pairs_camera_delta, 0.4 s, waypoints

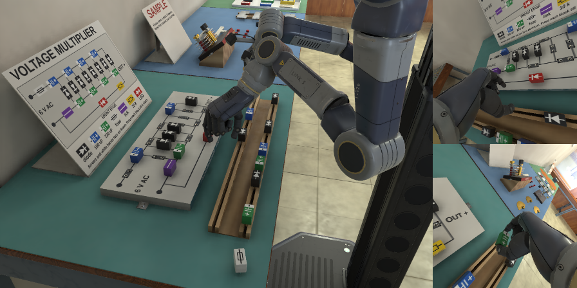R 108 -204 1160, 0 82 57, -18 -56 81, 18, tips 15 23 124, 14 69 125, 7 44 67, -10 40 59, -21 39 54. L 15 -21 912, -1 82 57, 96 -15 23, 30, tips 15 -16 125, 15 -78 126, 7 -44 74, -10 -41 66, -22 -40 59. Base. Camera 583, 0 -82 -57

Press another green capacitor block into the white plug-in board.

R: position x=-37 y=+9 z=-15 rotation rx=+0.1 ry=-33.7 rz=-23.2 grip=-15 thumb thumb_x=+1 thumb_y=+13 thumb_z=-3 index index_x=+2 index_y=-13 index_z=-3 middle middle_x=+0 middle_y=+1 middle_z=-3 ring ring_x=-1 ring_y=+1 ring_z=-2 little little_x=+0 little_y=+1 little_z=-2 | L: position x=+92 y=+6 z=+15 rotation rx=+0.3 ry=+20.9 rz=+14.0 grip=+1 thumb thumb_x=+0 thumb_y=+0 thumb_z=+0 middle middle_x=-1 middle_y=+0 middle_z=+0 ring ring_x=+0 ring_y=+1 ring_z=+0 little little_x=+1 little_y=+0 little_z=+1 | base forward=+0 left=+0 turn_left=+0.0
